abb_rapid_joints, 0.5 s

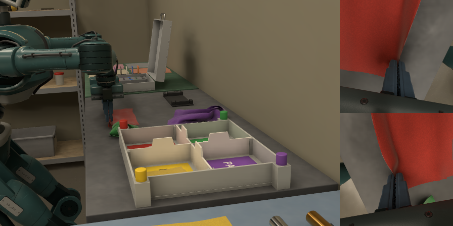R joints 94 34 -99 122 89 -81 -2, 350 -85 28, 0 2 -100, 100 0 0, 2. L joints 89 35 -95 123 87 -86 -3, 346 97 26, -1 1 -100, -100 0 1, 2. Torso joints 307. Base. Camera 310 -1491 401, 18 95 -25, 98 -19 -4
T_ROB_R: MoveAbsJ [93.7,33.7,-99.2,121.9,88.7,-81.4,-2.3], vmax, fine, tool0;
T_ROB_R: g_MoveTo 1.9;
T_ROB_L: MoveAbsJ [89.5,35.5,-95.2,122.5,87.3,-86.2,-2.8], vmax, fine, tool0;
T_ROB_L: g_MoveTo 1.9;
Set_torso [307.2];
Set_base [0.0,0.0,0.0];

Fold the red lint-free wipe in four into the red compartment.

T_ROB_R: MoveAbsJ [92.8,33.7,-99.9,124.1,87.0,-80.8,0.2], vmax, fine, tool0;
T_ROB_R: g_MoveTo 2.2;
T_ROB_L: MoveAbsJ [88.5,35.7,-95.9,124.9,85.8,-85.7,-0.5], vmax, fine, tool0;
T_ROB_L: g_MoveTo 2.4;
Set_base [0.0,0.1,0.0];
